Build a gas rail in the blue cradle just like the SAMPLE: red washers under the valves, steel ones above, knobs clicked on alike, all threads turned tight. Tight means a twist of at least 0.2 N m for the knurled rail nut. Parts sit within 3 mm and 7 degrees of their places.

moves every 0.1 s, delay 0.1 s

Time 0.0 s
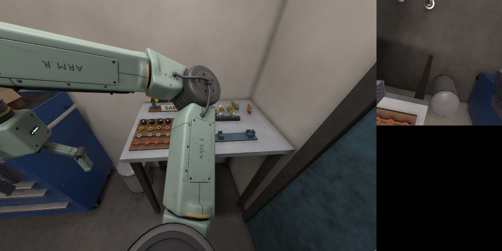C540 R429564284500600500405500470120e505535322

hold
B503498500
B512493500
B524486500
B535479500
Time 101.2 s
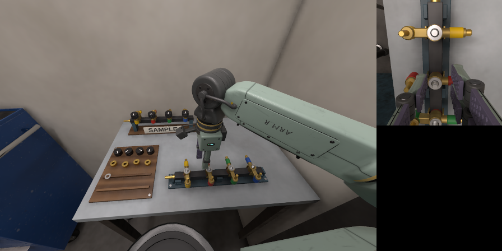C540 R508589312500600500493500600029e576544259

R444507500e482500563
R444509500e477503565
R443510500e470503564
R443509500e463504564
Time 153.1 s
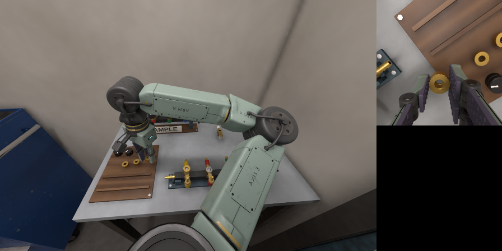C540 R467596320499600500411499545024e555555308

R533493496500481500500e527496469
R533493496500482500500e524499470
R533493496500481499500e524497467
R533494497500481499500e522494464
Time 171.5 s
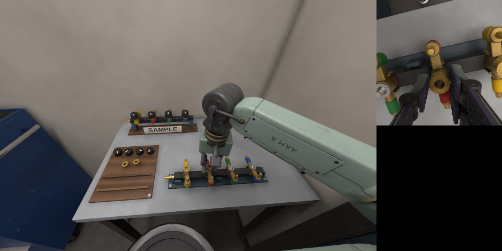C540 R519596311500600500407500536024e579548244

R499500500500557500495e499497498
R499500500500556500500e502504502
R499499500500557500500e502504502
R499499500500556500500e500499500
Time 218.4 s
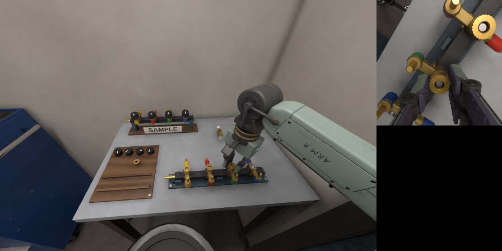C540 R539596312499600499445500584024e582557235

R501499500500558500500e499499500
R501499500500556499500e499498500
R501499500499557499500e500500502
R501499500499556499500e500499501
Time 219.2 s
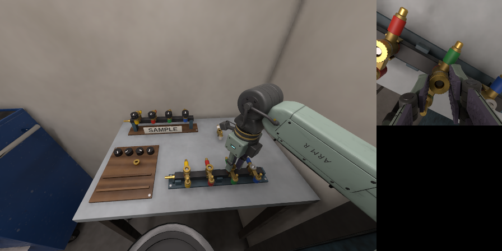C540 R539596312499600500593501537024e582558235

R501499499499556499500e500500501
R501499499499549500510e500501501
R501499500500513500506e500499498
R500499500500475500500e499496500
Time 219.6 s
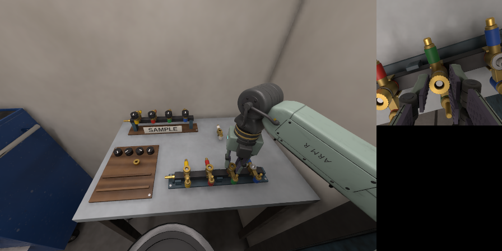C540 R539596312499600500594501466027e582558235

R500500500500456500500e500500501
R500500500500452500500e500500501
R500500500501452500500e500500500
R500500500501454500500e500500501
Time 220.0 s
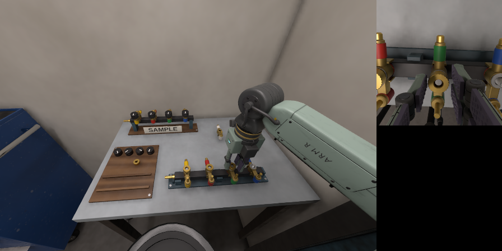C540 R539596312499600499596501527030e582557235

R500500500500452500500e500500502
R500500500500452500500e499498500
R500500500500452500500e500499499
R500500500501453500500e500501500
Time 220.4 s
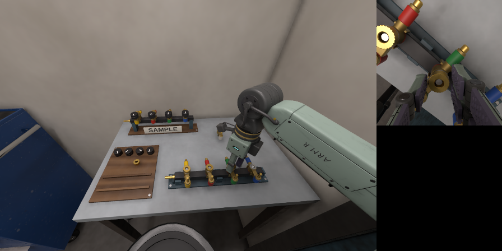C540 R539596312499600499556501583030e582557235

R500500500501452500500e499499501
R500500500500458500484e500499500
R500500500500492500500e500499500
R500500500500529500500e500501500
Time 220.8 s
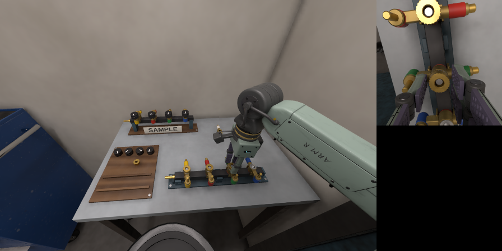C540 R539596312500600500499500600028e582557235

R500500500500546500500e500501500
R500500500499550500500e500500500
R500500500499550500500e500500502
R500500500500550500500e500501500
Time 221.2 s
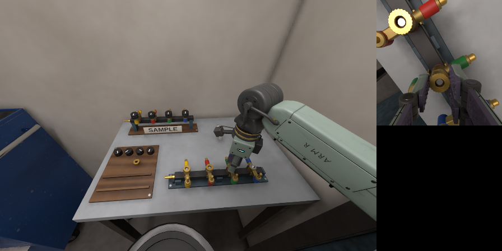C540 R539596312499600499560501580024e582557235

R500500500500550500500e500501500
R501500500500550500500e499499500
R501500500499550500500e500499500
R501500500499549500500e499497500
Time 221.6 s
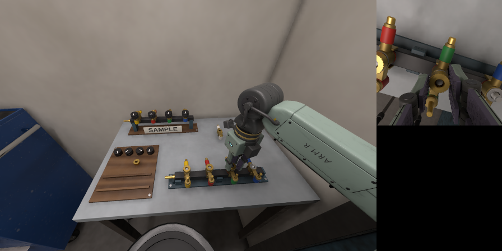C540 R539596312499600500598501519024e582558235

R501500500499539500500e500499500
R501500499500529499500e499498499
R501500500500520499500
R501500500500514500500e501504501
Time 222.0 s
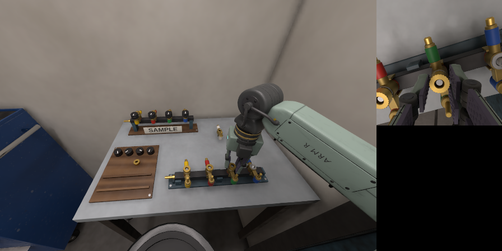C540 R539596312499600500595501469024e582557235

R501500500500509500500
R501500500500506500500
hold
hold
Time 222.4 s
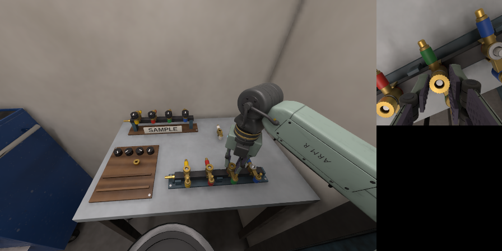C540 R539596312499600500591501459024e582558235

R501500499500502500510
R501500499500502500508
hold
hold
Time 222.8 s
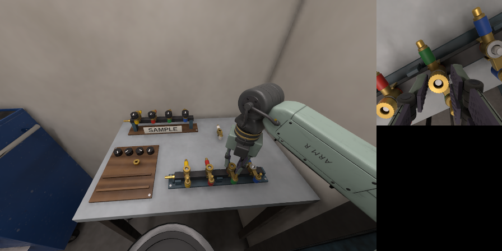C540 R539596312499600500590501457031e582558235

hold
hold
R498490500
R495481501500498500500e494480502
R485481503500493500500e492473505
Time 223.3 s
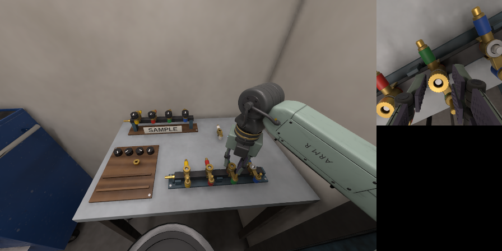C540 R539593312499600500590501457032e581554235

R475488504500487500500e494480514
R468496505500483500500
R466501505500482500500
R466502505500481500500
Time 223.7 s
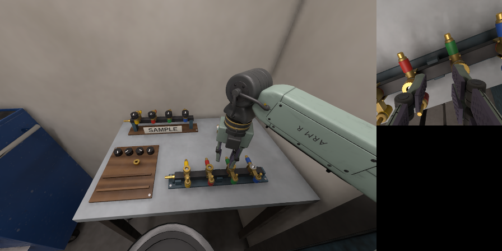C540 R528589314500600500597500476032e579548244

R465502506500480500500
R465502506500480500500
R465502505500481501500
R465502505500481501500
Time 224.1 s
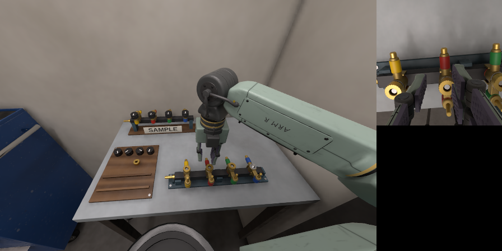C540 R513590316500600500600500505032e578547258

R464502506500481501500
R464502506500482500500
R465503505500483500500
R464504505500486500500
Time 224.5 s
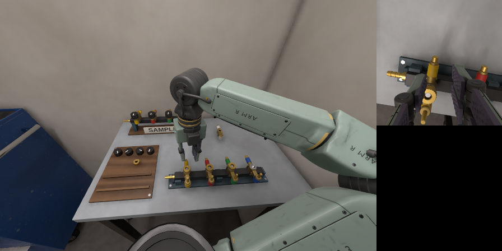C540 R497591318500600500595500532032e572545275

R465506506500490501500
R465507506500487501500e482502537
R465508506500483501500e481516545
R464509506501481501500e478517545
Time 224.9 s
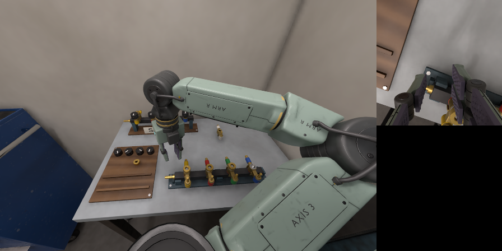C540 R482594321500600499586500551032e564546292

R464509506501481500500e475509539
R464508505501480500500
R465509505500480501500
R465509506500481501500
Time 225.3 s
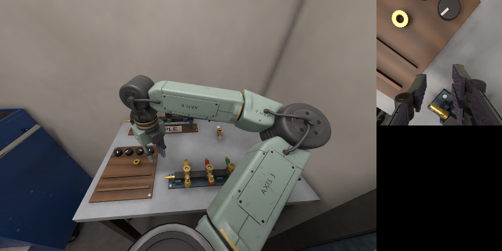C540 R466597323500600500568500574032e553549307

R465509506500481500500
R464509505501480500500
R467509505501482501500
R476513504500488501500
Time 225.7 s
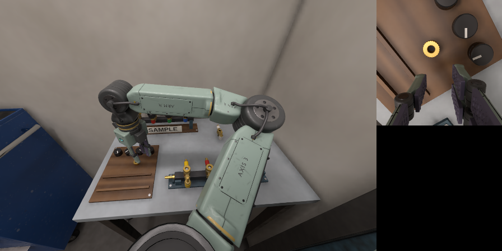C540 R451601325501600500544500590032e539550318

R486516502500494501500
R494510501
hold
R500500500500500500500
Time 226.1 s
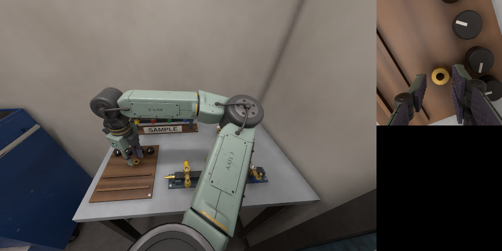C540 R446606326500600500536500593032e536553321

hold
R501501500500499500500
R501503500500493500500
R501506501500487500500
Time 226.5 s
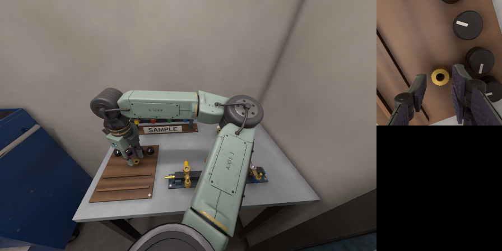C540 R446607326500600500532500595032e536553321

R501508501501488500500
R501510500500492500500
R501511500500496500500
R500512500
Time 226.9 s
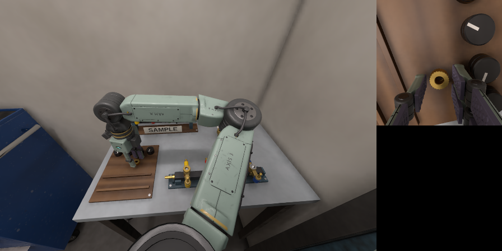C540 R446611327500600500519500598032e536557322

R500507500
R500502500
hold
R500500500500500500486
hold
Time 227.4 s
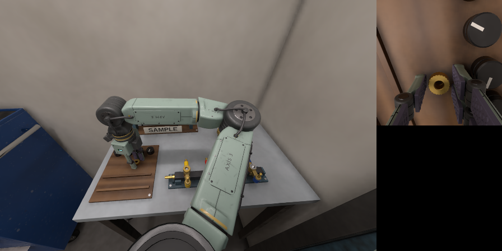C540 R446613327500600500519500598032e536557322

hold
hold
hold
hold
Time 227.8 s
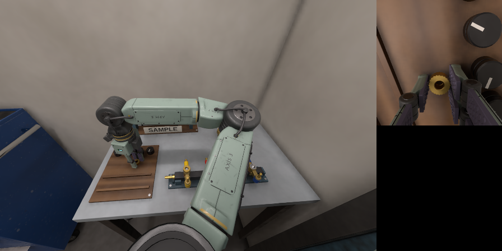C540 R446613327500600500519500598024e536557322

R500500500500500500493
hold
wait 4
R501490500
R504481500500499500500
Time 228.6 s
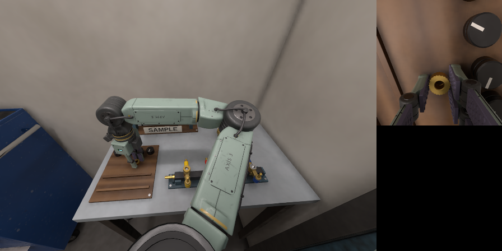C540 R446611326500600500519500598024e536557322

R515477499500494500500
R526479498500489500500
R535482497500484500500
R539486496500482500500
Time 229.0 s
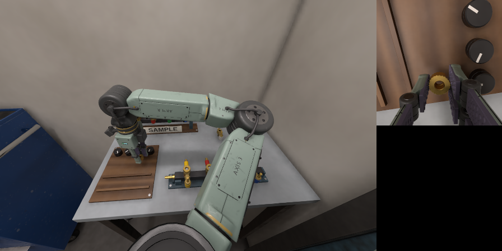C540 R454603326499600500508500600024e542555318

R541488496499481499500e533501474
R541489497499482499500e532495469
R540488497500482499500e532492465
R540488497500481500500e529495465
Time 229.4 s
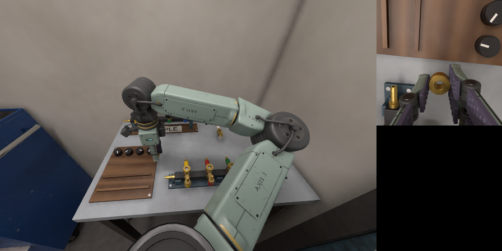C540 R474597324499600500477500597024e560556303

R540488496500481499500e527494463
R541489496500482499500e525490458
R539489497500485499500e522491459
R537491497499487500500e517493462
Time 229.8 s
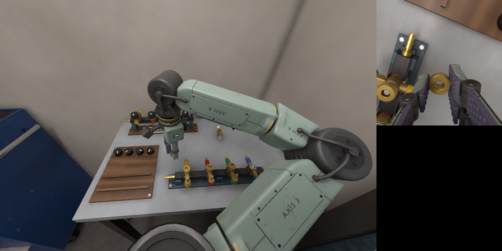C540 R491592323500600501453499588024e571553286

R537494497499489500500e516496462
R537498497500489499500e514498463
R537500497500487499500e513502464
R539500497500484500500e512503462
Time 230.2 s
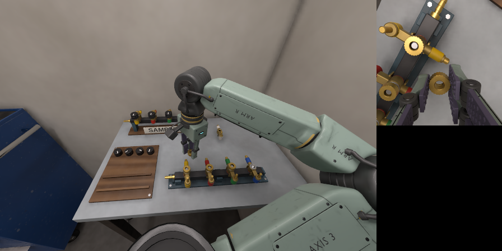C540 R507591321500600500438500578024e578553270

R541499497500482500500e509500461
R542499496500481499500e506495459
R541500496500481499500e503494461
R541500497500481499500e503499466
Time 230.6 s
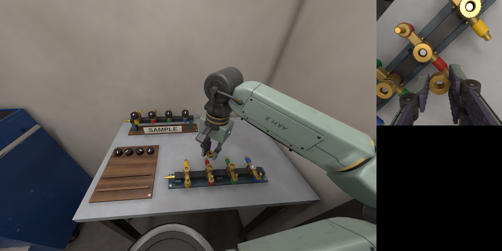C540 R525591320500600500419500558024e581553252

R541499497500481500500e501500470
R541499497500481500500e501502472
R541499496500482499500e499499474
R541500496500481499500e499502478
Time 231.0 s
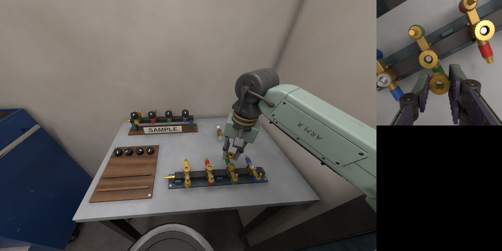C540 R543591318499600500406499534024e581553240

R539500497500482499500e502510485
R537501498500483499500e504516490
R527504498500488499500
R515508499500493500500e504517499
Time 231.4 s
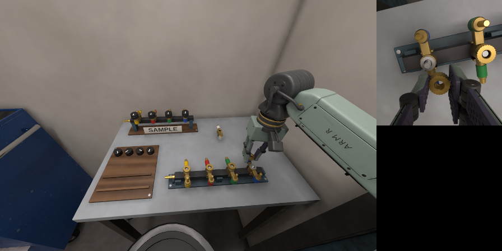C540 R558591317500600500401500511024e582558235

R506506500e504514501
hold
R500500500500500499500
hold
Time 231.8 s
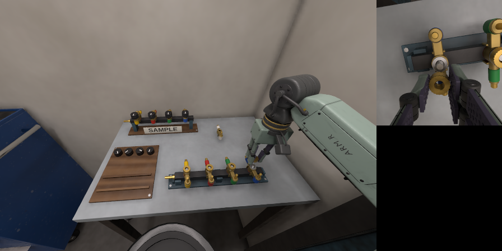C540 R560593317500600500400500509024e583562235

hold
Re502509505
Re504518510
Re505523511
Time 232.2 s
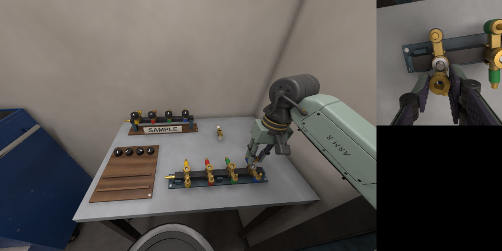C540 R560593317500600500400500508024e584566237

R500500498
R499501494
R498502491e499499490
R498504491
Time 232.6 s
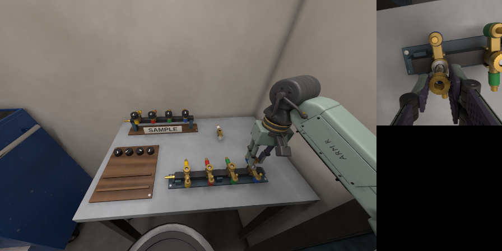C540 R559593315500600500400500508024e584569237

R499506493
R500507497e501510499
R500506500500510500500e501508502
R500504501500530500500e501505500
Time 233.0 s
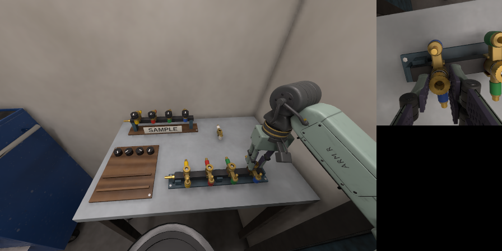C540 R559596313500600500401500514024e585572235

R500502500500546500500e500502501
R500502500500551500500e500501499
R500502500500552500500e500500497
R500502500500553500500e500500498
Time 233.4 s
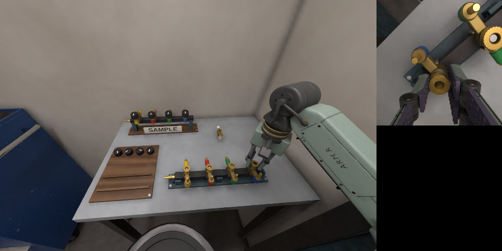C540 R559596313500600500427500569024e585572235

R500502500499553500500e500500501
R500502500499554500500e500500502
R500502500500553500500e500501500
R500502500500553500500e500502501
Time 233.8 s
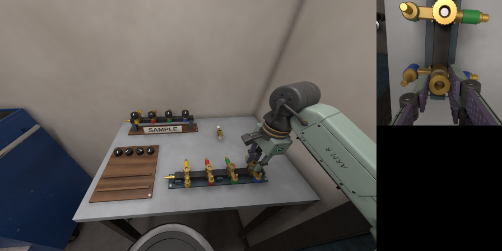C540 R559596313500600500506500600024e585572235

R500502500499554500500e500500500
R500502500499553500500e500500500
R500502500500554500500e500501499
R500502500499552500500e500500500
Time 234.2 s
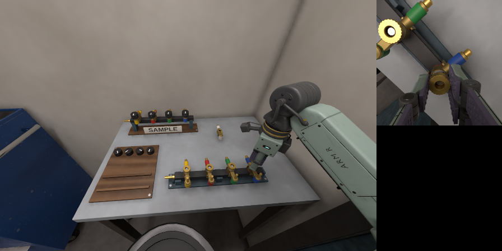C540 R559596313500600500575500566024e585572235

R500502500499552500500e500500501
R500502500499554500500e500500500
R500502500499554500500e500501502
R500502500499553500500e500500500
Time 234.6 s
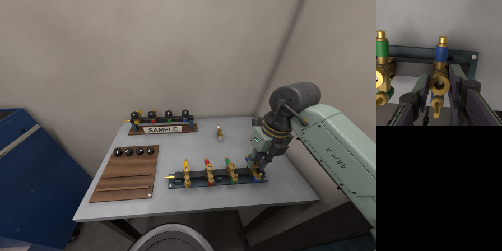C540 R559596313499600500600501495024e585572235

R500502500500543500500e500503502
R500502500500523500500
hold
hold
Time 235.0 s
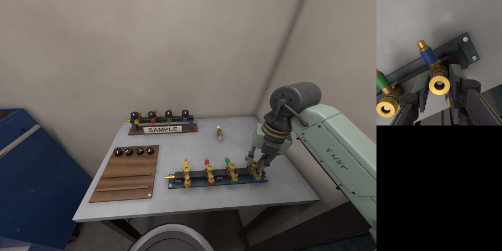C540 R559596313499600500591501457023e585572235

R500501500500478500510e500501501
R500502500500454500507e500501501
R501501500500443500500e500499499
R501500500500444500500e500498499
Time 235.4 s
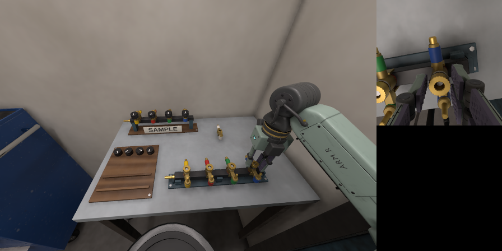C540 R559596313499600500600501499031e585572235

R500500500500444500500e500498499
R500500500500444500500e500499500
R500500500500443500500e500500500
R500500500500443500500e500500500
